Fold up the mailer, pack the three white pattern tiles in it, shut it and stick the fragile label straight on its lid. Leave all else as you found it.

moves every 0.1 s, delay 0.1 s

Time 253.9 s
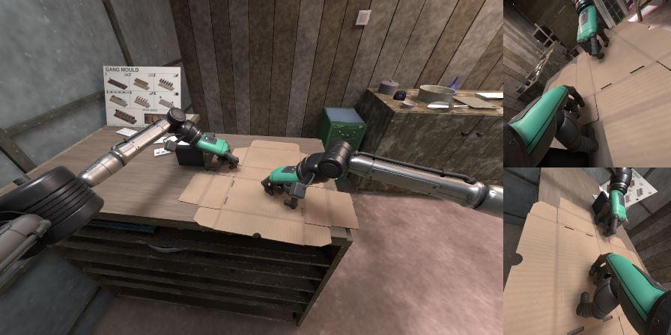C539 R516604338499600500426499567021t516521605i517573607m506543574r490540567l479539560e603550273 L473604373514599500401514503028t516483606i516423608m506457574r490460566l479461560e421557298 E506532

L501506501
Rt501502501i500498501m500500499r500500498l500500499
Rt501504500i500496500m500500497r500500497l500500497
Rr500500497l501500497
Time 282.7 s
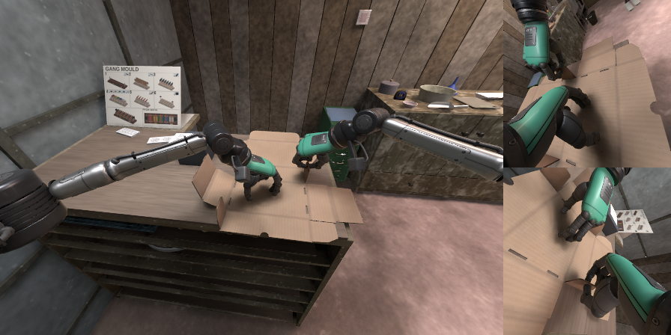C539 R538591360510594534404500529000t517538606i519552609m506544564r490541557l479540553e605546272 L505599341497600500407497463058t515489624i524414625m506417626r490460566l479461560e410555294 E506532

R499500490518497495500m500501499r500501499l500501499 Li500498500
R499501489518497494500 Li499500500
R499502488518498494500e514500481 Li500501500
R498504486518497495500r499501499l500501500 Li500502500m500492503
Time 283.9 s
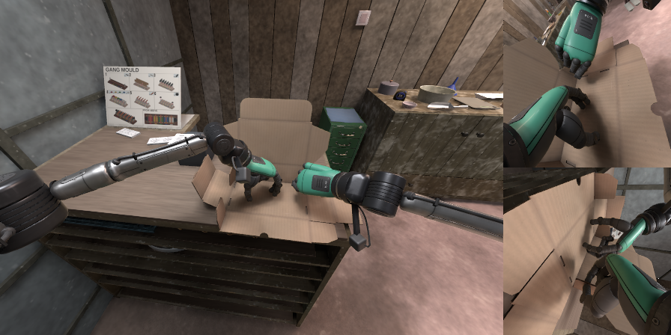C539 R536594345517561577402500521000t518537607i519552608m506545563r490543556l478542551e617552253 L505600341497600500407497463057t515489624i524415625m506418625r490460566l479461560e410555294 E506532

R501496503499500501500 Li500507500
R502491506497500501500t500498500i499502500
R504493500492501503500t500497500i499504500m500500501r500500501l500500501 Li500507501
R505498491487501506500t500492500i499511499m500499505r500500503l501498503 Lm500491503
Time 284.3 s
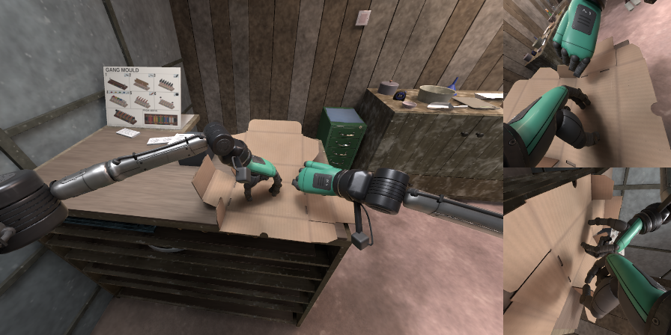C539 R536592346516564575402499522000t517536607i519554609m506545563r490543556l478542551e618551253 L505600341497600500407497463056t515489624i524417625m506418625r490460566l479461560e410555294 E506532

R506501484484501508500t499488500i498515499m500499504r500499503l500499503
R506501482483501508500t499485500i498517499m500499507r500498506l501498505
R507502481482501508500t498488501i498514500m500500506r500499504l500500503
R507503481482501508500t498493500i499508500m500500506r500500504l500500503
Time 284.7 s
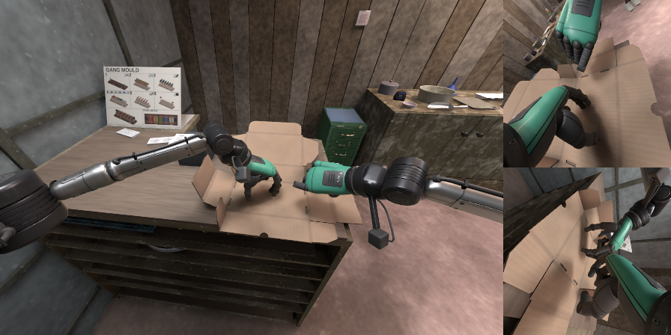C539 R539592337510580559403494524021t516521607i517571608m507543570r490541561l478540556e620547250 L505600341497600500407497463056t515489624i524417626m506418626r490460566l479461560e410555294 E506532

R507503481482501508500t499498500r500500502l500500502 Li499507499
R506503481482501508500t501499499r500500502
R506504481482500508500r500500502l501500501 Lm501491502
R506504481482500508500l501500501 Li500506500
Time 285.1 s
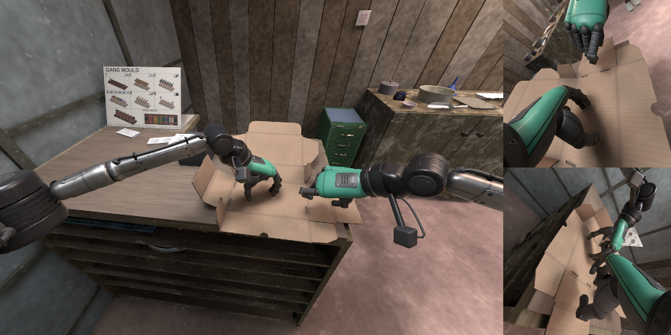C539 R541593327500593537404490526028t516517607i516577608m506543574r490541564l478540558e622545245 L505600341497600500407497463055t515489624i523419625m506418625r490460566l479461560e410555294 E506532

R506504481481501508500r500499501 Li500505500m501490502
R506504482482501507500
R505504485485501506500
R504503489488500505500
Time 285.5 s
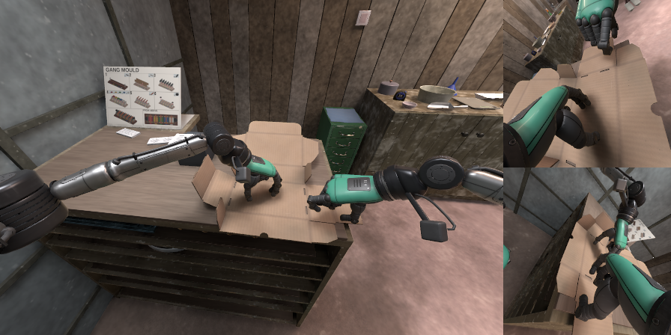C539 R543595318490599513405487530028t517517607i516577608m506543574r490540566l479540559e623545242 L505600341497600500407497463056t515489624i524419625m506417625r490460566l479461560e410555294 E506532

R503502494493500503500 Li500505500
R502502499497500501500
hold
Li500504501
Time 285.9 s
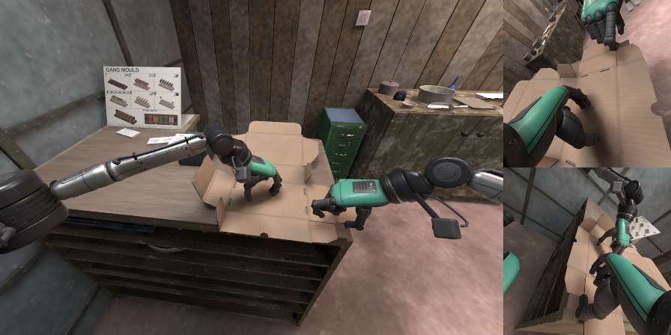C539 R544595314487599505406486531028t516517607i516577608m506543574r490540566l479540559e624545240 L505600341497600500407497463056t515489624i524419625m506417625r490460566l479461560e410555294 E506532

hold
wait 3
R500502504 Lm500492502
Li500504500
R501502503
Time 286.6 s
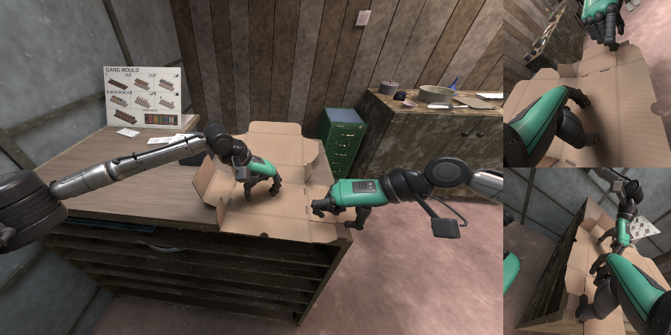C539 R544596315487599505406486531028t516517607i516577608m506543574r490540566l479540559e623545241 L505600341497600500407497463056t515489624i524418626m506417625r490460566l479461560e410555294 E506532

R501502503
Li500503500
hold
R501506501e501497499
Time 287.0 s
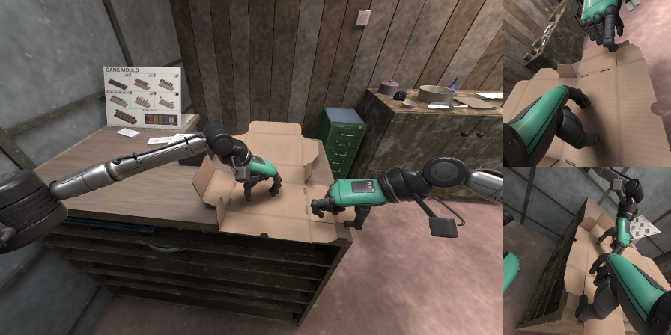C539 R544596315487599505406486531028t517517607i516577608m506543574r490540566l479540559e623545241 L505600341497600500407497463056t515489624i524418625m506417625r490460566l479461560e410555294 E506532

R501516500499500500500
R501521500 Li500503501
R500519500
R497512501
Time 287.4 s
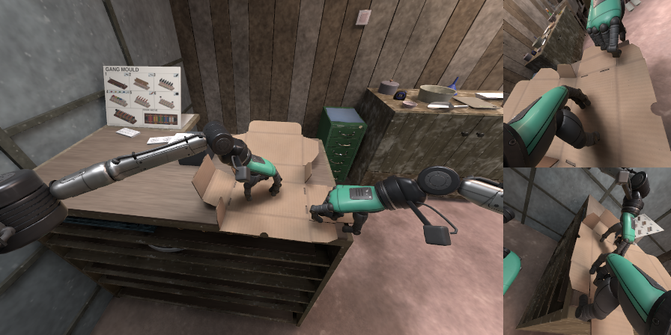C539 R544601314487599504406486531028t516517607i516577608m506543574r490540566l479540559e623545241 L505600341497600500407497463056t515489624i524418625m506417625r490460566l479461560e410555294 E506532

R494506503
R492503504
R491503504 Li500502500m500493502
R492501503
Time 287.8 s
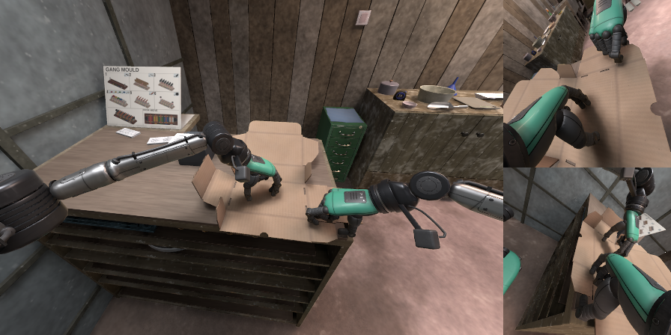C539 R542603315487599505406486531028t516517607i516577608m506543574r490540566l479540559e623546243 L505600341497600500407497463056t515489624i524418626m506417625r490460566l479461560e410555294 E506532

R495498502499500501500
R495494502t500501500
R494489503500500501500
R491484503t500503499
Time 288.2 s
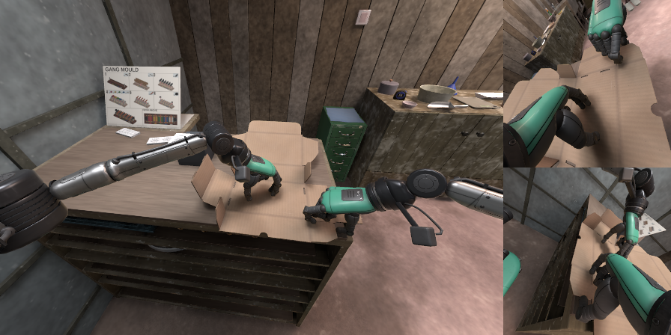C539 R540602315487599504406486531030t516515608i516577608m506543574r490540566l479540559e622546244 L505600341497600500407497463055t515489624i523419625m506418625r490460566l479461560e409555294 E506532

R487481504 Li501501501
R480480505t500505498 Li501500501
R473482507t500505497
R469488507503500500500t500506497
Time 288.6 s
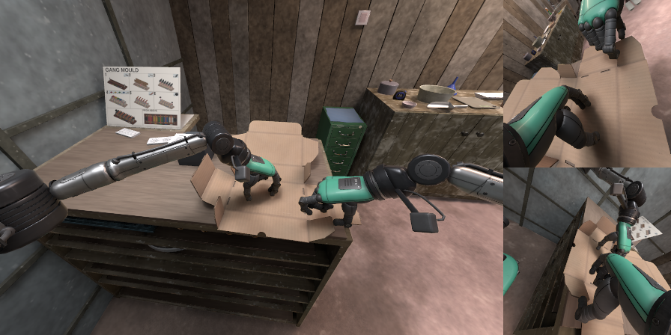C539 R536593316487599505406486531031t517514607i516577608m506543574r490540566l479540559e621545246 L504600341496600500407496463055t515489624i523420625m506418625r490460566l479461560e409555294 E506532

R465496507507501499500t499506498e492497519 Li501498501
R464509507511501497500t499500500i501495500 Li502497501m501492502
R469520506513502496500t499495502
R477528505514502495500i500495500
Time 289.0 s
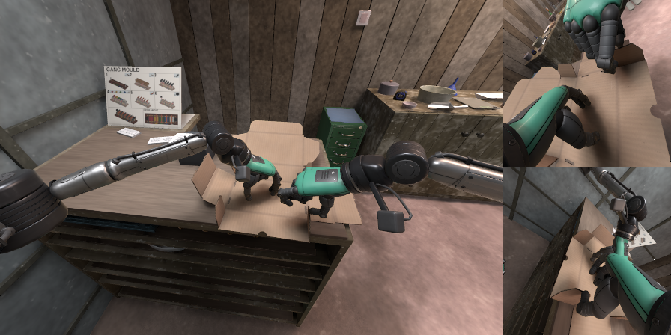C539 R524589318492598517406487531020t516523605i517574608m506543574r490540566l479540559e619543253 L505599341497600500407497463057t515489624i523418626m506415626r490460566l479461560e410555295 E506532

R482527504515501497500i500495500 Lm501495502
R488522501512501497500t500503500i500499500 Lm500495502
R493516501507501498500t501506499i501498499m500500498r500500499l500500499
R497507501504501499500t501507499i500497499m500500497r500500497l500500498 Li501497500
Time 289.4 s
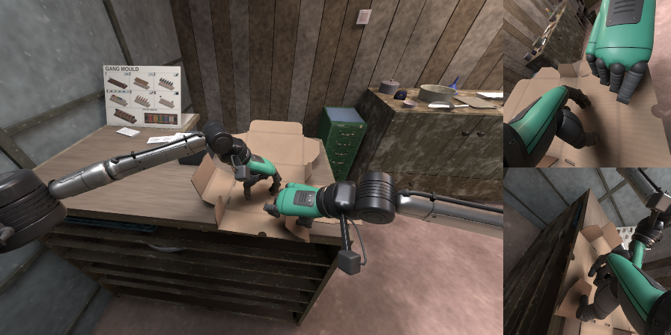C539 R517599319498594534406486532024t515518607i517570608m506543574r490540566l479540559e616547257 L504599341497600500407497463056t515489624i524419626m507417626r490460566l479461560e410555294 E506532

R500501501501500499500t501506499i501496499m500500497l500500497 Lm500495502
R504494500499500498500t501505499i501496499m500500497r500500497
R506486498498500496500t501506499i501495499m500500497r500501498l501501498 Li501496500
R510484496498500496500t501506499i501495499m500500497r500501497l501501498
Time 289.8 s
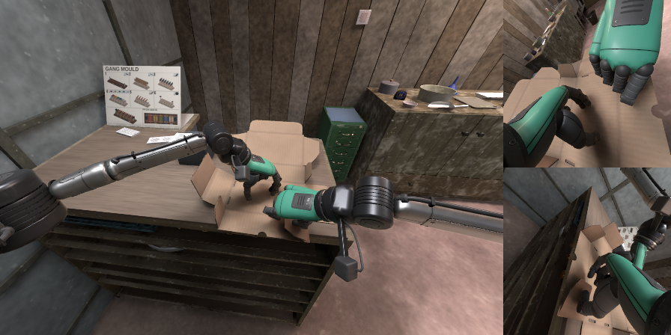C539 R518599318500594535406488532014t517525605i518565606m507544570r490540562l478540556e616548257 L505599341497600500407497463056t515489624i524419625m507417625r490460566l479461560e410555294 E506532

R515487495499500497500t501506499i501494499m500500497l500501498
R519491495499500498500t501506499i501495499r500501498l500500498
R521493495t501506499i500495499m500501498r500501498 Li501495501m500496502
R521496496499500498500t501506499i500495499
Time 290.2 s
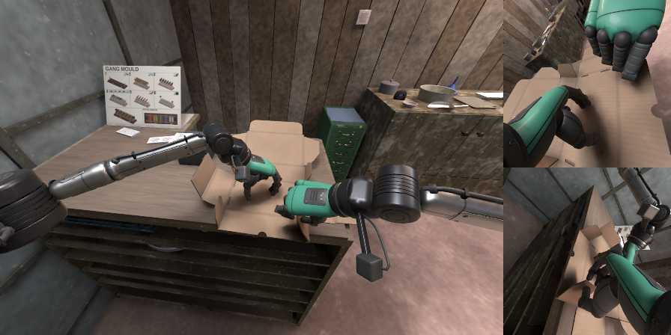C539 R524593315504594534405493532003t518533604i519558605m507544567r490541560l478541554e619544253 L505599341496600500407497463056t515489624i524419625m506417625r490460566l479461560e410555294 E506532

R520499496498500495500t501506499i501494499l500500499
R516501497498500495500t501506498i501494499m500500499r500501499l500501499
R509501499498500496500t499496503i499503504m500499509r500499508l501498507
R504502500t500500501i500500501m500499508r500498507l501498506 Li501494500
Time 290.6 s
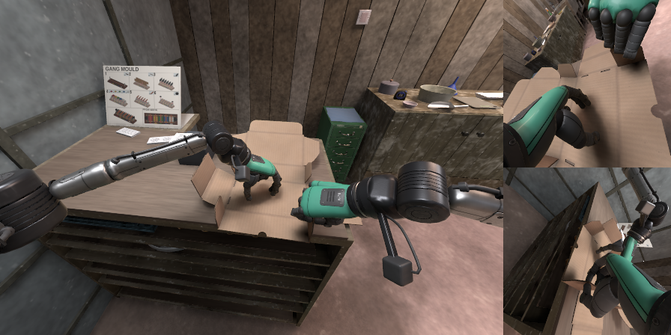C539 R531592313509594533405498532000t518538604i520554605m507544566r490542558l478541553e622542247 L505599341497600500407497463056t515489624i524419625m506417625r490460566l479461560e410555294 E506532

Rt501505498i501496498m500500503r500499502l500499502 Lm500497502
Rt501512494i502490494m500500497r500500497l500500497 Li501494501
Li501493501m500497503
Ri501490495m500500497r500500497l501501498
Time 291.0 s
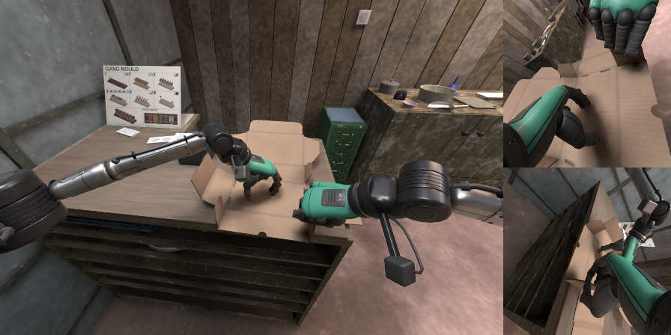C539 R532592312511594532405500532000t518539604i520554606m507543570r490540562l479539556e622542247 L505599341497600500407497463056t515489624i524419625m506417625r490460566l479461560e410555294 E506532

Rm500500497r500500497l501501498
Rt501510495m500500497l501501498 Lm500498502
R501501503497500501500m500500497r500501497l500501498e499496502 Li502492500
R502500504493500502500
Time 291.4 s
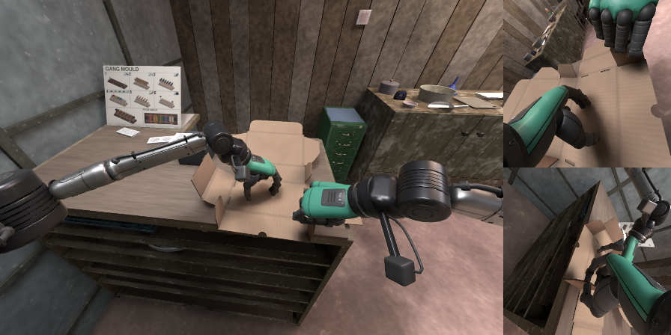C539 R532592312510594532405500531000t518539605i521553607m507543566r490540559l479540553e622542247 L505599341497600500407497463056t515489624i524419625m506417625r490460566l479461560e410555294 E506532

R502499507488499504500m500501498l500501498
R503499509484499505500i500490494m500501498r500501499l500501499 Lm500499502
R503499510482499506500
R503499511481499506500
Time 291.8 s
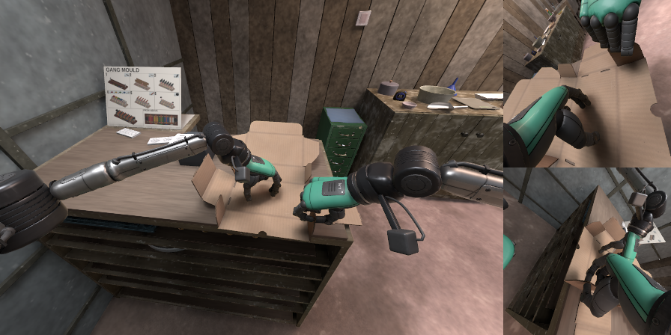C539 R532592313504599515405500530000t517539605i519553607m507544564r490542557l479541551e621541250 L505600341496600500407497463056t515489624i524418625m506416625r490460566l479461560e410555294 E506532

R503500513481499506500t502510494m500501499r499501499 Li502492500m500500502
R503501515481498505500
R504503515481498505500
R504505516481498505500 Lm500501502
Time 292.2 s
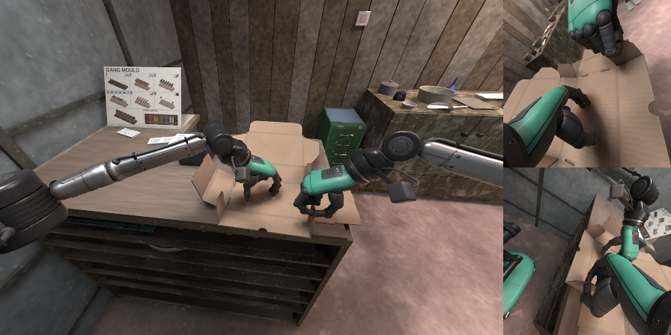C539 R532591316496599488404500527000t518539605i519553606m507545562r490543556l478542551e617543257 L505600342496600500407497463057t515489624i524417625m506416625r490460566l479461560e410555295 E506532

R505506518482498504500
R505507522484497504500e481505525 Li501495501m501501502
R505508524487497503500
R505510525492498501500 Li500496501
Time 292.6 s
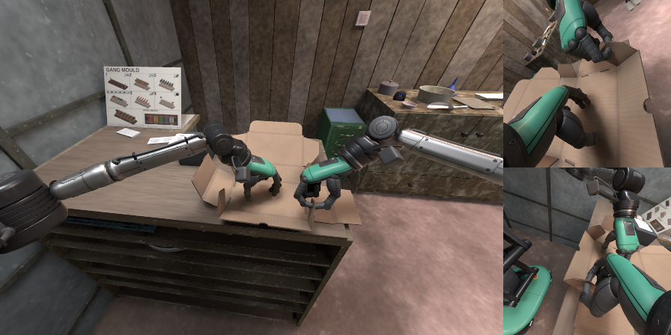C539 R533591321491593465403499523000t520539605i519553606m507545562r490543556l478542551e611545266 L505600341497600500407497463058t515489624i524416626m506416626r490460566l479461560e410555295 E506532

R505513524496499500500
R505516522 Li500497500m501502501
R504516518
R503515515
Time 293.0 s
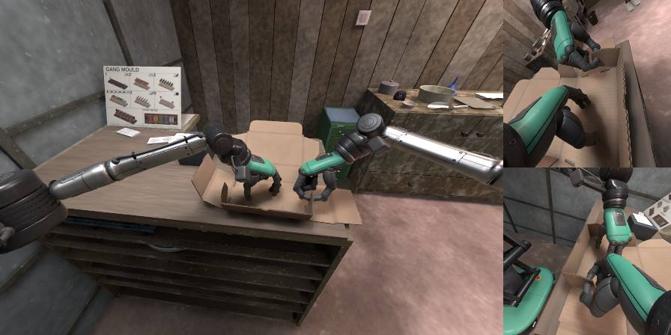C539 R534594329490591460402499521000t519539605i519553607m507545562r490543556l478542551e604547273 L505600341497600500407497463057t515489624i524416626m506417626r490460566l479461560e410555294 E506532

R503512511 Li499497500
R502508507
Li499498500
hold
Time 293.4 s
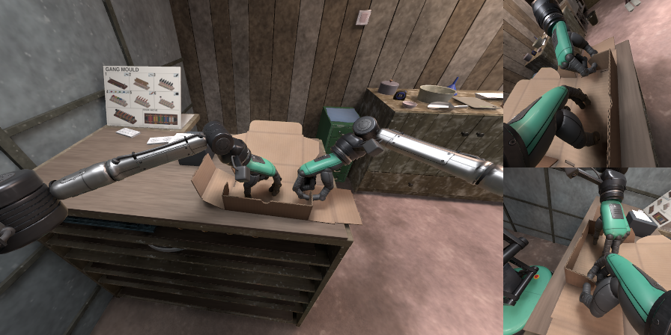C539 R534597332491591460402499521000t519539605i519553607m507545562r490543556l478542551e601548275 L505600341497600500407497463057t515489624i524416625m506417625r490460566l479461560e410555294 E506532

hold
L496514499
L495509499i499499500
L495500499497501505500
Rt499510495i502490493 L494492500t500503500i499497500m502499501
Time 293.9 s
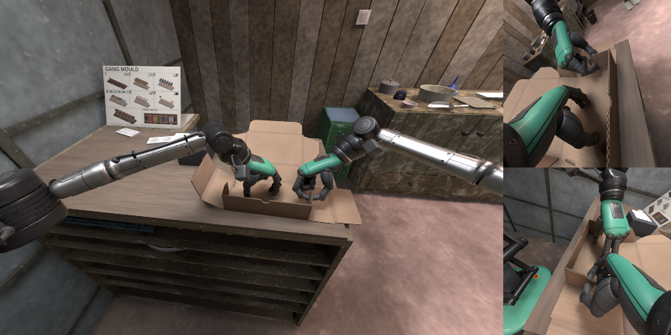C539 R534597331491591460402499521000t519539605i519553607m507545562r490543556l478542551e601548275 L504599341495600499407495463059t515489624i524415625m506415626r490460566l479461560e410555294 E506532

L494485499498496504500t500504500m501499500
L496480498498491503500i500498500m500497499
L497481496498486502500m499498499
L496483496499483502500i501501500
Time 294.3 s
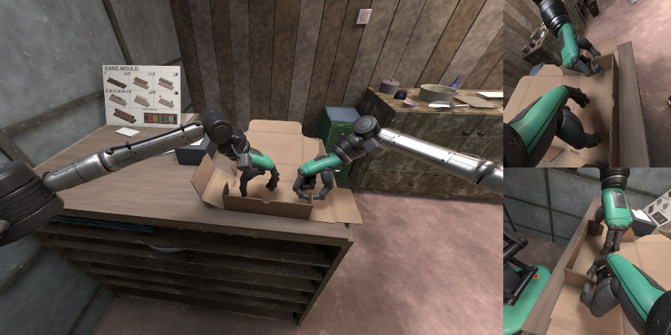C539 R534596332491591460402499522000t519539605i520553607m507545562r490543556l478542551e601548274 L502593339491600496410490457064t515492624i523413625m507414626r490460566l479461560e409552294 E506532

R501503500 L496484496499481502500
L496486495498480502500
L497488494497481503500
L498491494497481503500e503490503
